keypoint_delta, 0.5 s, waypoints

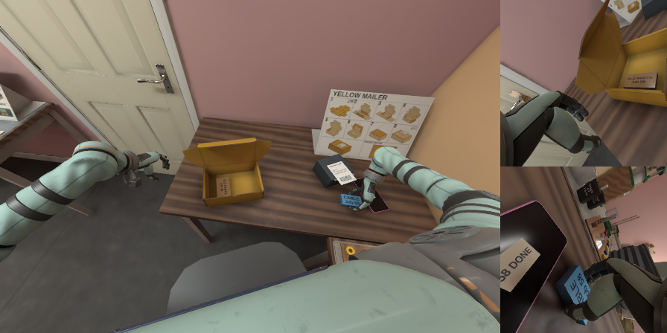R 429 640 284, -37 93 5, -14 0 -99, 43, tips 13 11 104, 17 68 105, 3 67 105. L -299 480 315, 0 100 0, -35 0 -94, 38, tips 13 -14 104, 17 -64 106, 3 -65 105. Base. Head -14 52. Camera 1454, 1 81 58, 100 -1 0

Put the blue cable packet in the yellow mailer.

R496476496502501490501501520t501510499i500493500m500495499 L500500500498500496502500504t500501500i500500500m500500500 B500500500
